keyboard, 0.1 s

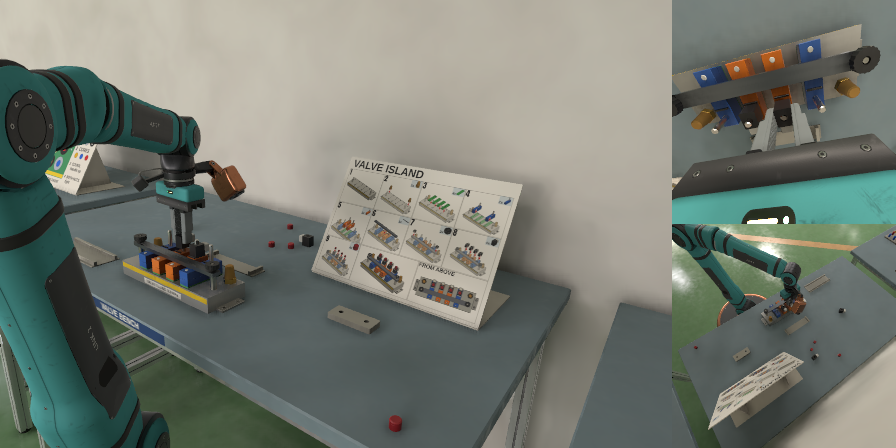R -332 367 1003, 0 100 0, -81 0 59, 21. Camera 469, 1 31 95, 100 -4 0

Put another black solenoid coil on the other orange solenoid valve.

> f2 x12
